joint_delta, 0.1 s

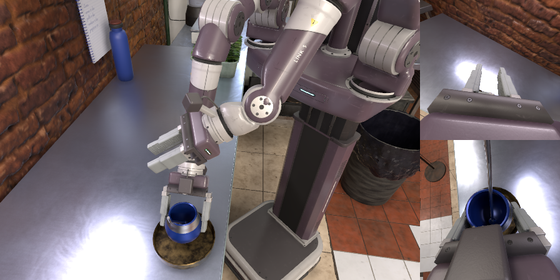R joints -23 64 25 71 -34 -25 15, 560 82 66, 49 47 -74, 70 -72 0, 91. L joints -4 12 60 75 -46 -33 -145, 598 61 294, 74 -45 -50, -46 -88 12, 36. Torso joints 898. Camera 760 445 667, -47 -62 -63, -80 60 1

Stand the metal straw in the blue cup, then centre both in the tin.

R500502499499498501502485 L500501499500499500501500
